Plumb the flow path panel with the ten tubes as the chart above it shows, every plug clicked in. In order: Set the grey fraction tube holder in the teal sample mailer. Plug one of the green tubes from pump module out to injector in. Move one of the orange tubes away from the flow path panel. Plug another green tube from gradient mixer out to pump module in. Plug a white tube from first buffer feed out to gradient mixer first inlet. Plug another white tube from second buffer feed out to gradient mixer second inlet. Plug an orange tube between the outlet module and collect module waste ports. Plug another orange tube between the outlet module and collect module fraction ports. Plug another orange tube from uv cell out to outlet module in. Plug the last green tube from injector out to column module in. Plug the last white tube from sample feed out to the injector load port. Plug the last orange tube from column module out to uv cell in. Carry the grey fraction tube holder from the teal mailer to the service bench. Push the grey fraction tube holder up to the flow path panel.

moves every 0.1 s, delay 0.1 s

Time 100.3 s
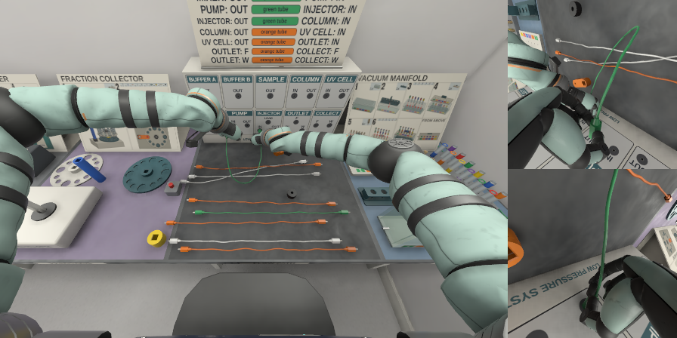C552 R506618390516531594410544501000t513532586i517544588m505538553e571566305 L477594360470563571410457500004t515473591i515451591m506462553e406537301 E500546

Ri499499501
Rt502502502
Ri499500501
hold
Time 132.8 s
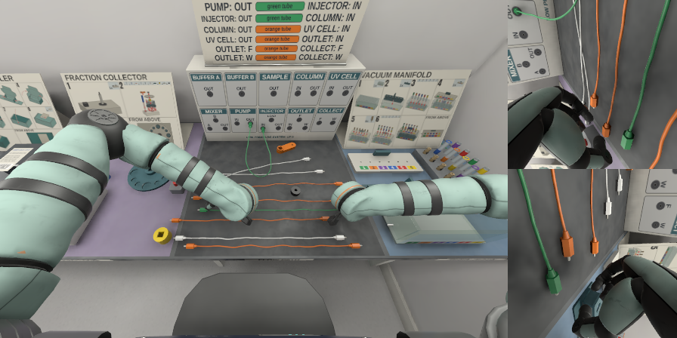C552 R584624313571570490501512599014t514521591i514557592m505537562e619556278 L461624315429570492499488401014t514479591i514442592m506463562e431551309 E500546

hold
hold
hold
hold
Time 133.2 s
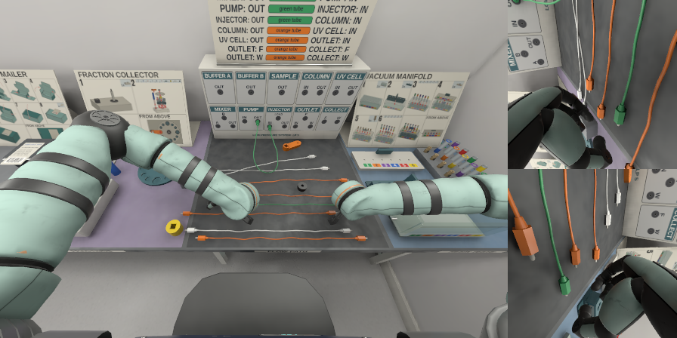C552 R584625313570571490501513599014t514521591i514557592m505537562e616556275 L461625315429569491499487401014t514479591i514442592m506463562e428551307 E500546

hold
hold
hold
hold
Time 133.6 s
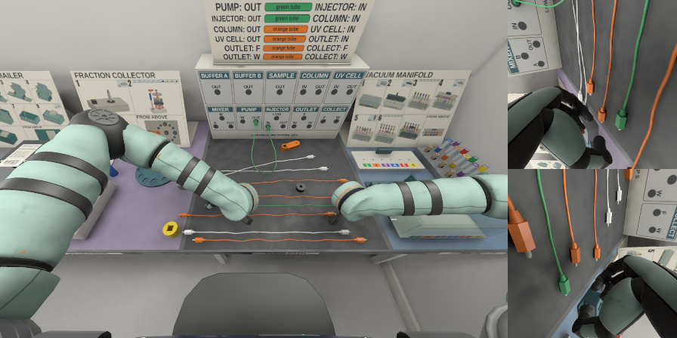C552 R584624313570570490501512599014t514521591i514557592m505537562e618556277 L461625315429570492499488401014t514479591i514442592m506463562e430551309 E500546

hold
hold
R499505499 L500503498
R498510497500499500500 L499507497
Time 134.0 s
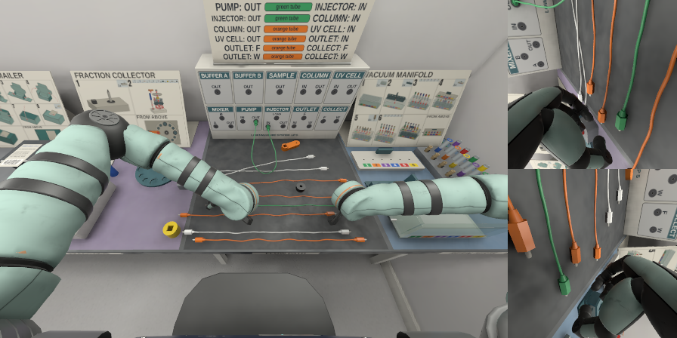C552 R584627313570571490501513599014t514521591i514557592m505537562e617557276 L461626315429570492499487401014t514479591i514442592m506463562e430552308 E500546

R498515497 L499513497
R499517497 L500517497
R499514495 L501515498
R499509493 L500510498
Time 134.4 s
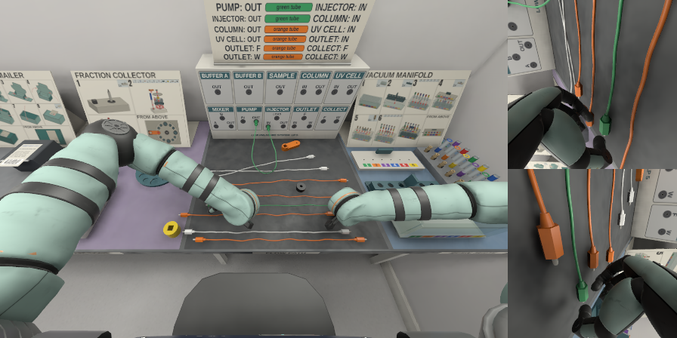C552 R584633312570571490501513599014t514521591i514557592m505537562e616562277 L462632314429570492499487401014t514479591i514442592m506463562e431557308 E500546

R499505494 L499507498
R499503495 L499505499
R499501497
hold
